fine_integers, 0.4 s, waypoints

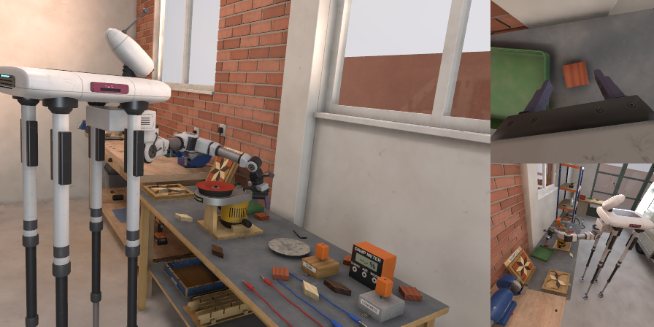R 828 -207 85, 33 -5 -94, -15 -99 0, 81. Base. Camera -621 -1395 646, 72 66 -19, 68 -72 9
82781,-20727,8505,30624,-2335,5263,8113,0,0,0

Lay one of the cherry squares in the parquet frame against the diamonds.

83045,-21175,3239,30508,-2479,5313,8113,0,6,1
